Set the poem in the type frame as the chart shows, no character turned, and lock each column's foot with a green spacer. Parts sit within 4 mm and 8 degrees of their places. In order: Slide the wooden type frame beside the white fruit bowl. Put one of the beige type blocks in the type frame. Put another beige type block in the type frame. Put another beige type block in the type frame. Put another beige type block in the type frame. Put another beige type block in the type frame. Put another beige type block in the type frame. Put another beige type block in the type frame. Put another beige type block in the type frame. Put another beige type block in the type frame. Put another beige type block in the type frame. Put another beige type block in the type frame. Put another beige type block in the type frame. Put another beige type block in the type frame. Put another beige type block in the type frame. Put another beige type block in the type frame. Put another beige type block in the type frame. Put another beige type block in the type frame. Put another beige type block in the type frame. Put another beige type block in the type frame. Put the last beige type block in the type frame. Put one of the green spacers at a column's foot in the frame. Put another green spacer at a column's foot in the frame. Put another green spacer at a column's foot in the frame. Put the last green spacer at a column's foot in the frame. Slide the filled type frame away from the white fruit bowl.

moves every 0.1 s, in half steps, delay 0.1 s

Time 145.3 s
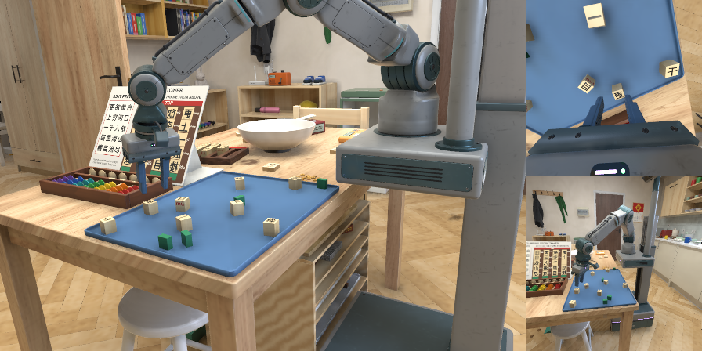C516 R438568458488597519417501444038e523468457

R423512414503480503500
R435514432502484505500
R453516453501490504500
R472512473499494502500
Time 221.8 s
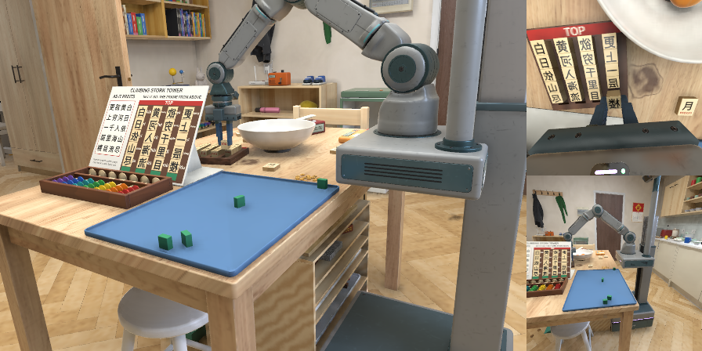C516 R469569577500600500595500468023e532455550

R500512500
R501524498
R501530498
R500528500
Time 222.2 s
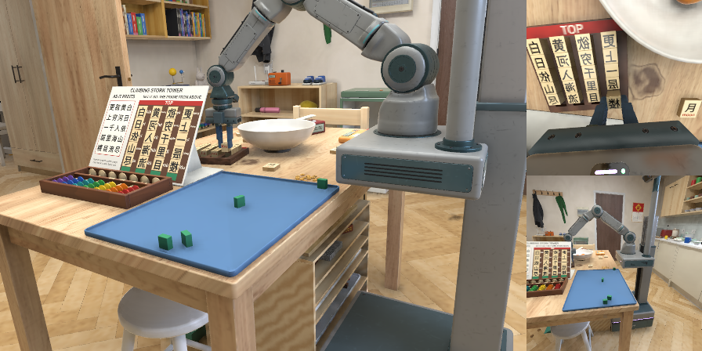C516 R469573577500600500595500468023e530457551

R501522504
R501520504
R501516503
R501512503
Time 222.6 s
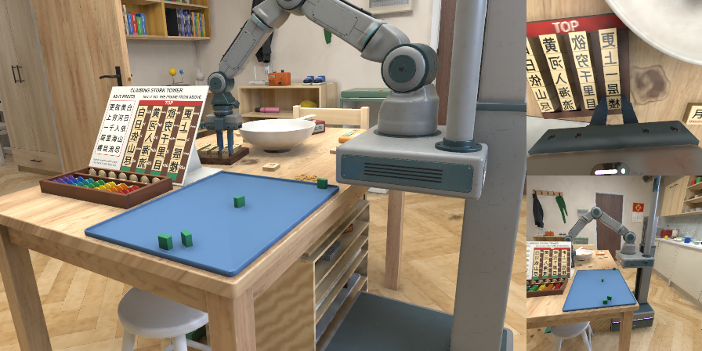C516 R469577578500600500595500468023e529460552

hold
hold
hold
R500502500500502500510
R500502500500502500508
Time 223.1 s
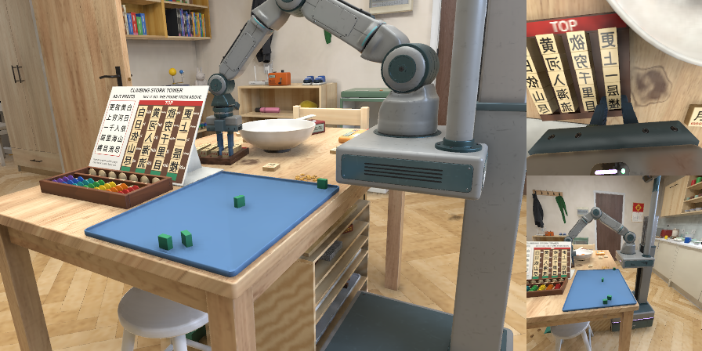C516 R469578578500600500595500468023e529460553

R500500500500500500500
hold
R500486500
R500466500
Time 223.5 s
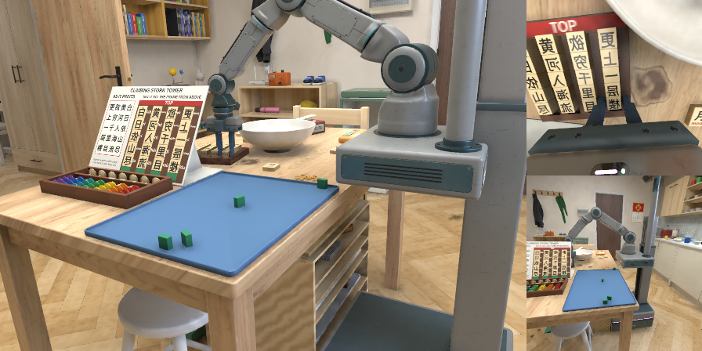C516 R469578578500600500595500468031e529460553

R508452495
R521454484503502499500
R538468467507504498507
R555484448510506497500
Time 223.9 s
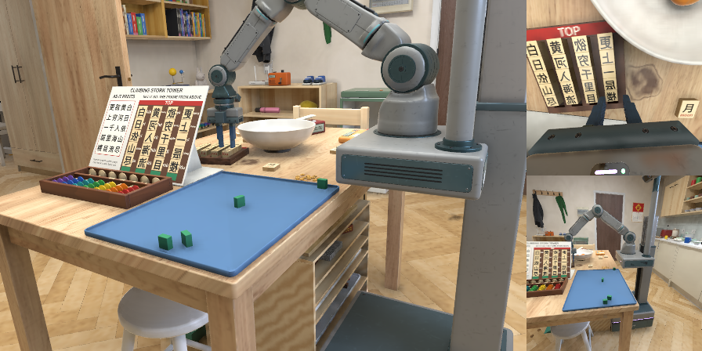C516 R471570577500600500594500467031e532454550

R572496430510508495500
R584500420513510494500
R588500411513510492500
R589498407513508492500
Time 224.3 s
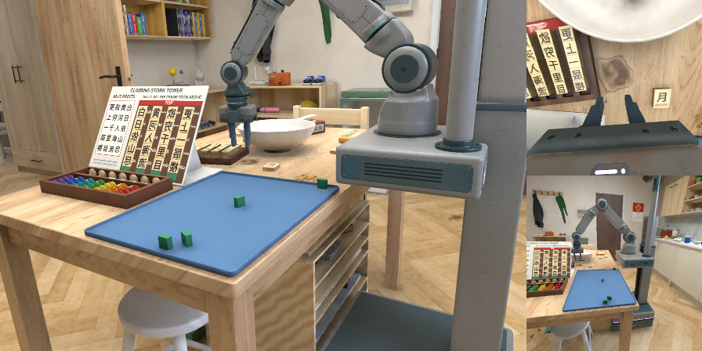C516 R485568563503600508592500462038e536442538

R588500404513508492500
R586500404513510492500
R583500400513510492500
R579500399513510492500e510482397
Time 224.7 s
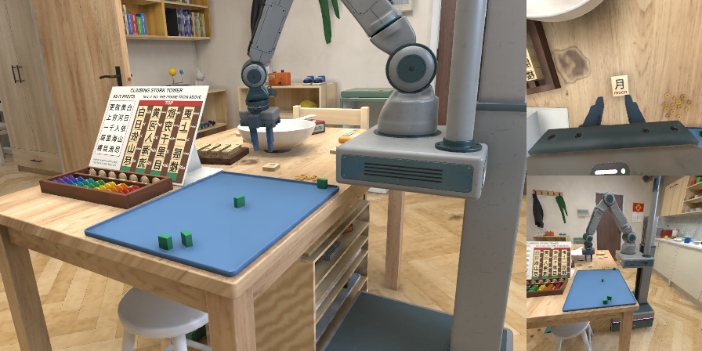C516 R504568544509598518590500456038e539434519

R577500398513510492500
R576500396514510490500
R574502395512510490500
R570504394512510490500
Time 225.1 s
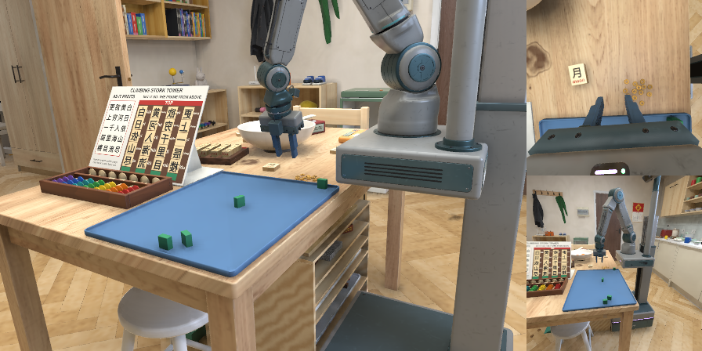C516 R521568523515595528586500450038e542430498

R565508396512510491500
R560514405512510491500
R547516423509508493500
R533518444505506493500
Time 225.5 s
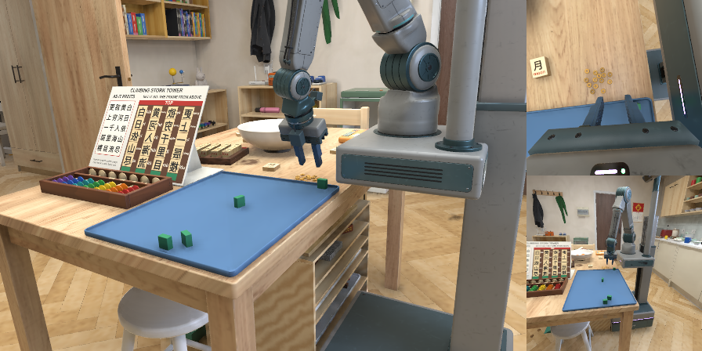C516 R536570500524590536582501443038e545432478

R519516466
R507508486
R501502496500500500500
hold
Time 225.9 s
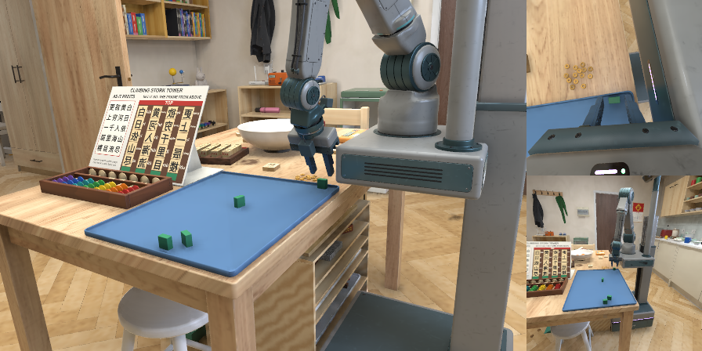C516 R540572494527589537581500442038e544434475

hold
hold
R499516502
R499534504
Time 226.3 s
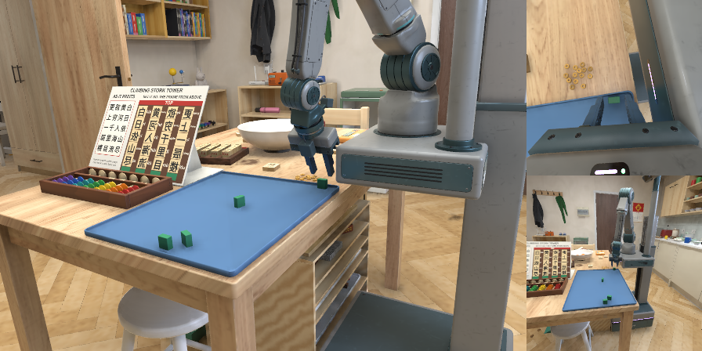C516 R540572494526589537581500442038e543435475

R499538504
R500532500500498500500
R500518500
R500506500
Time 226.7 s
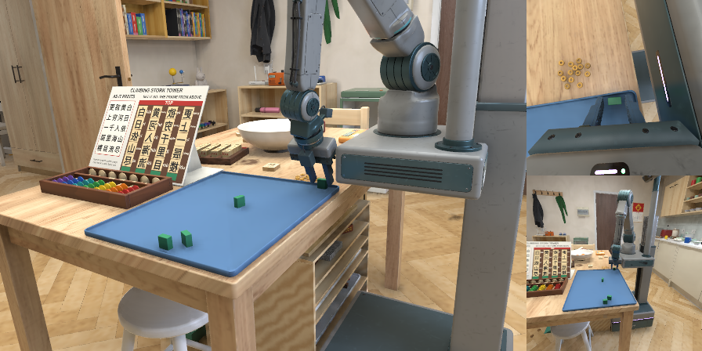C516 R539579494526589537581500442038e538440472

hold
hold
hold
hold
hold
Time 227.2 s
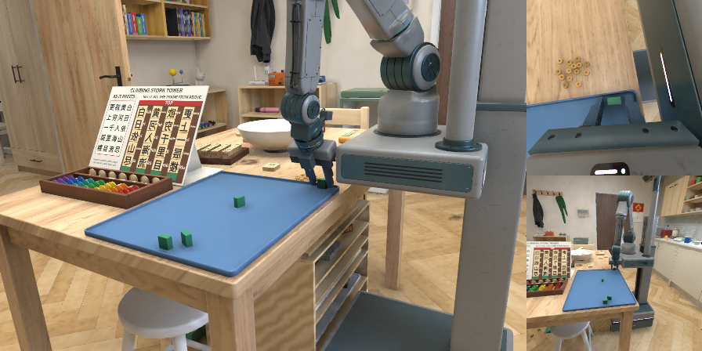C516 R539580494526589537582500442038e538441471

R500500500500500500478
hold
hold
hold
R502488501
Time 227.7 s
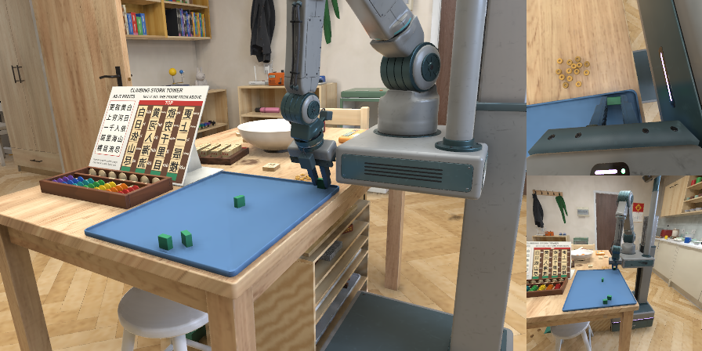C516 R539580494526589537582500442023e538441471

R502468501500500500490
R495454502500502500500
R482454502500506500500
R454466504500516500500
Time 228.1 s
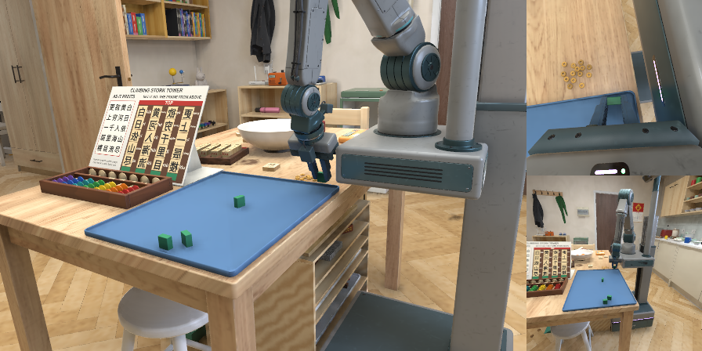C516 R539574495526589537582500442023e542436474

R417486511500526500500e473510528
R400508513500532500500e448532521
R404528512500530500500e435546515
R435536508500520500500e444544507
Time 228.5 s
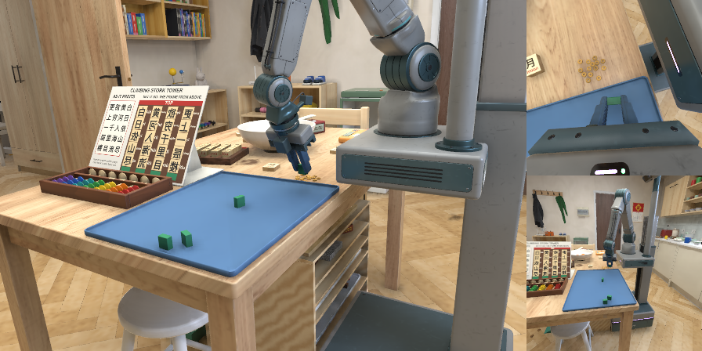C516 R524571496532589532571500430023e538437480

R471536504500510500500e462534499
R494530500
R500522500
R500514500
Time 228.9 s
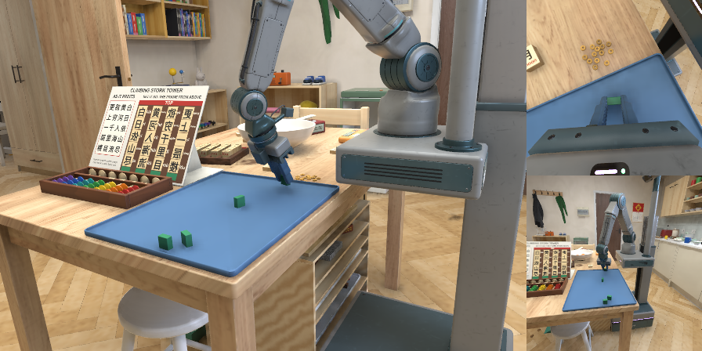C516 R516578497536589529564500423023e528445481

R500508500
hold
hold
hold
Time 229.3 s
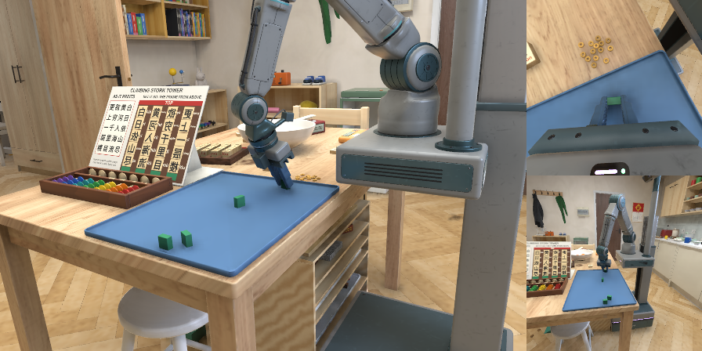C516 R516580497535589529564500423023e528446481

R500500500500500500510
R500500500500500500508
hold
hold
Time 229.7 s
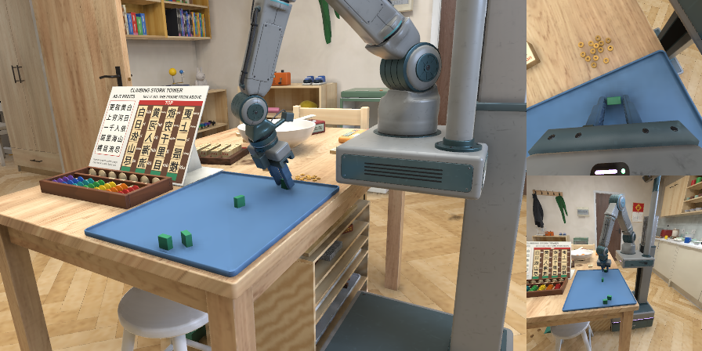C516 R516580497535589529564500423031e528446480

R500488500
R500466500
R502452501499500502500
R503456503496500505500
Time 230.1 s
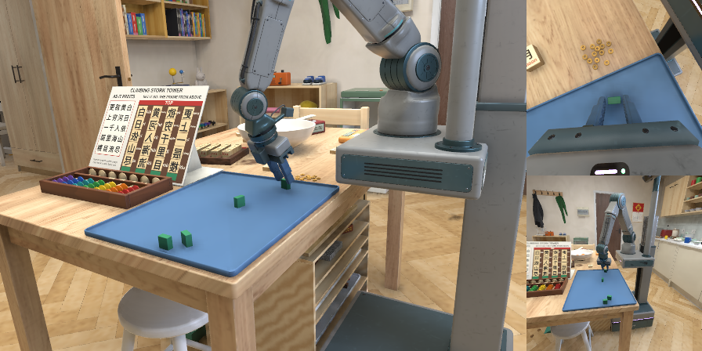C516 R516574497535589529564500423031e532442482

R504472506494500506507
R508490507492500510500
R510500508491500512500
R509504505492500510500
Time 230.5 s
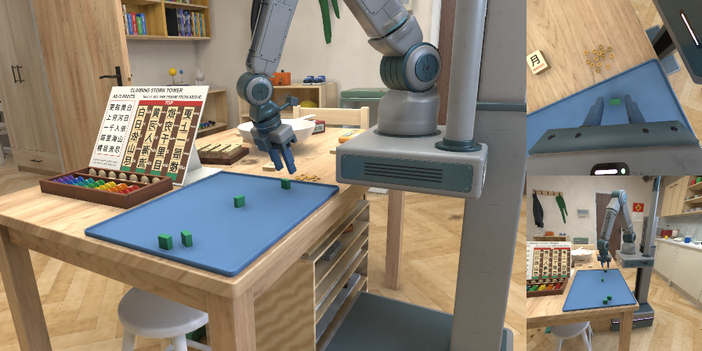C516 R517571498529593524564500423038e537436486

R505504504
R502504501497500501500
hold
hold
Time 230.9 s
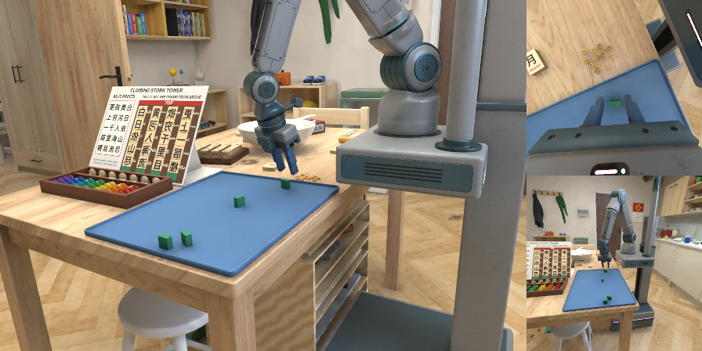C516 R518572498527594522564500423038e537436487

hold
hold
R499516502
R500532500
R500536500
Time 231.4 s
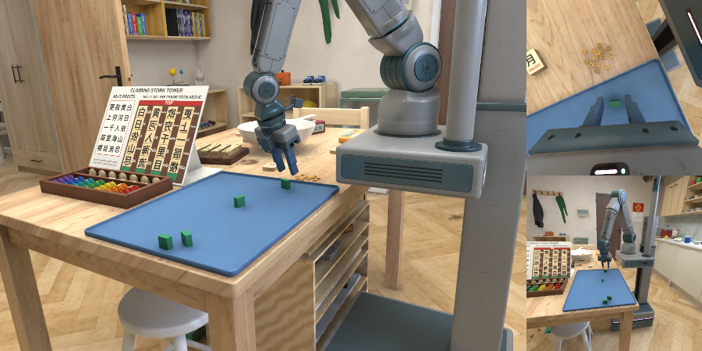C516 R518574499527594522564500423038e534438487

R500530500
R502518501
hold
hold
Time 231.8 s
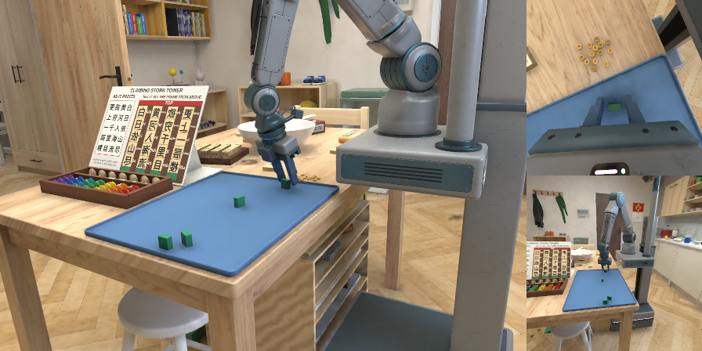C516 R518579498527594522564500423038e531441486

hold
hold
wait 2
R500500500500502500478
hold
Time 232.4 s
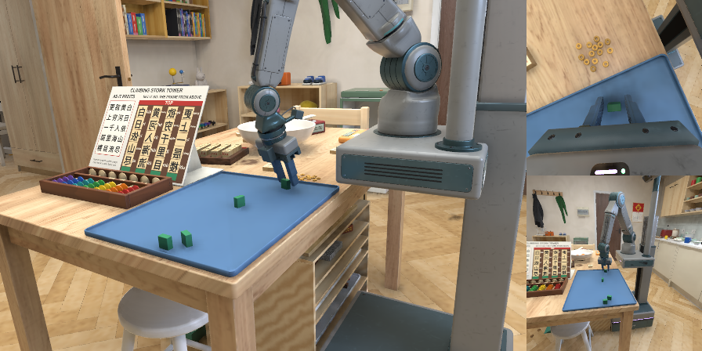C516 R518579498527594522564500423022e531441486

hold
hold
R499488502
R499466502500500500490
R501450504
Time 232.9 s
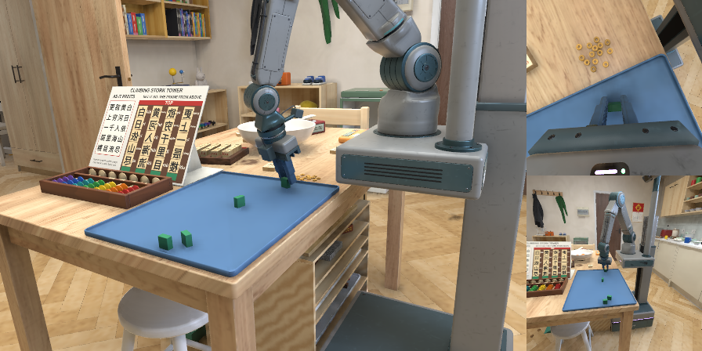C516 R518578498527594521563500423023e532440486

R501448509500504500500
R499454525500514500500
R499466544500526500500
R498480571500540500500
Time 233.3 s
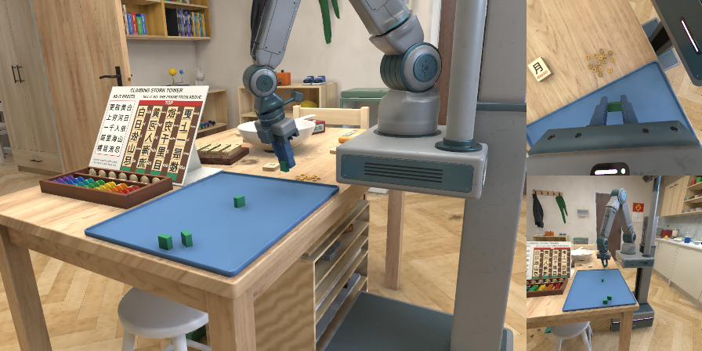C516 R518567502528594520558500418023e539433490

R495492596501554498500
R487498617501564498500
R480500627500570500500e470520570
R471500628502572501500
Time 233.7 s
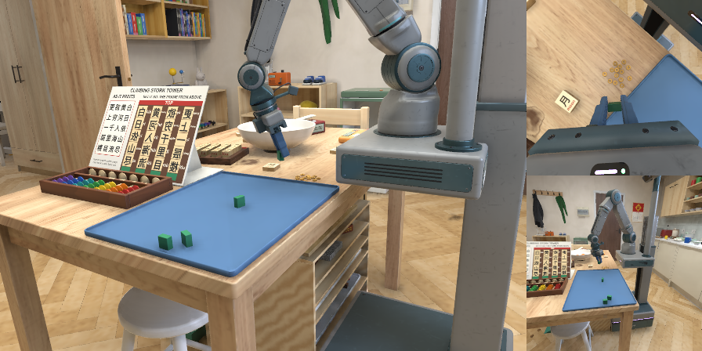C516 R516566522534594507521500402023e537434502

R463500627502572501500
R451500623500574500500
R441500617499574502500
R427500608501574503500
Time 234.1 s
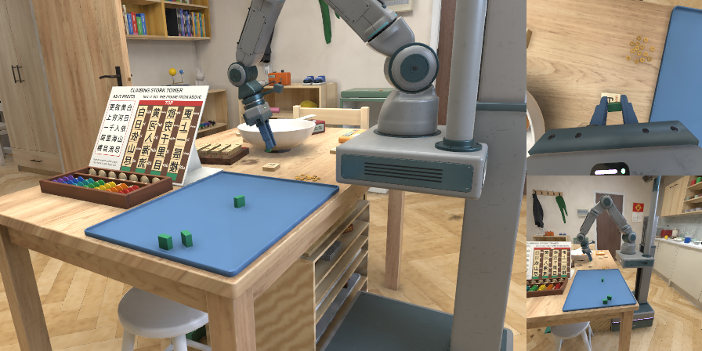C516 R507565548533594489468500405023e530440518

R414500596502574501500
R403502586500574500500
R394502574499574502500
R386500563501574503500
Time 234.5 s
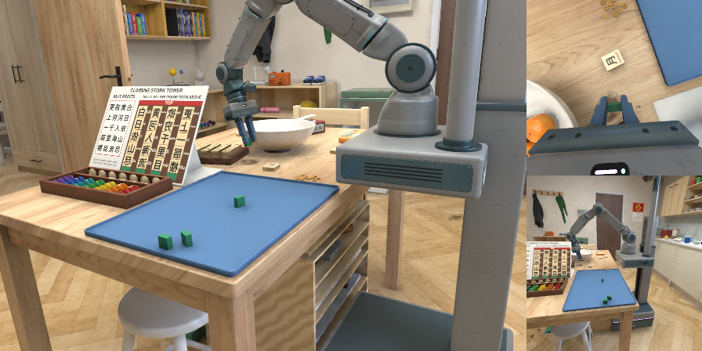C516 R488566568523594474424501435023e523454532

R380500550501574503500
R376502538501574503500
R372504530501574503500
R374506520499570502500
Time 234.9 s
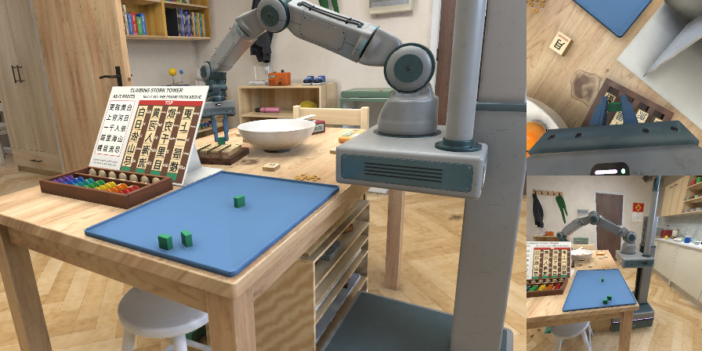C516 R459566579504594466401501490023e515474543

R385510512499564502500
R407512505501554503500
R432512501501540503500
R458510500501524503500
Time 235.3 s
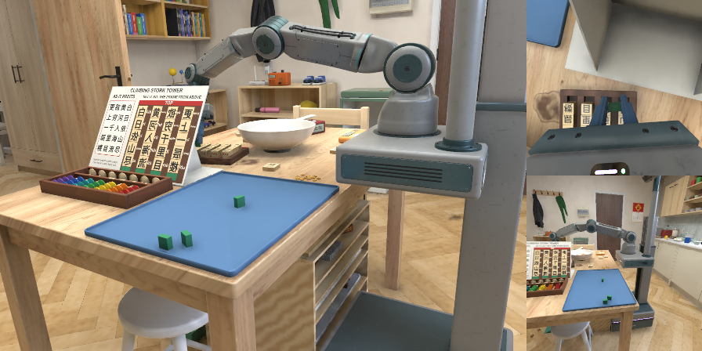C516 R441568580492594467403501525023e512487547

R481506500
R494502498
R499500497
hold
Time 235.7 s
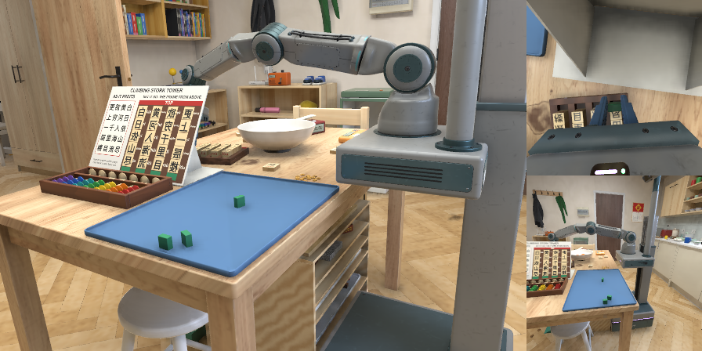C516 R437569580489594468405500532023e511491547

hold
R500510500
R498522499
R498526499
R500520500
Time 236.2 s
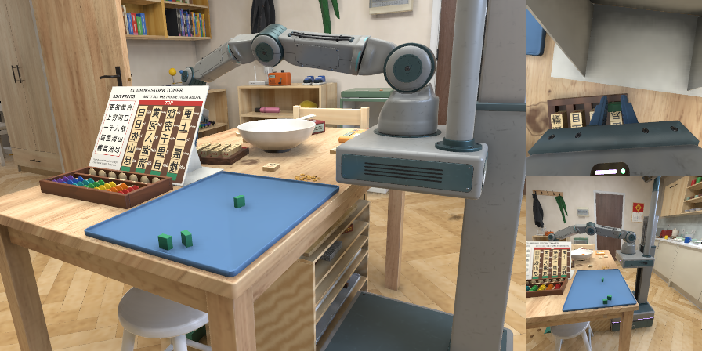C516 R437572580489594468405500532023e511493548

R503512503
R502508505
R501510504
R499516502
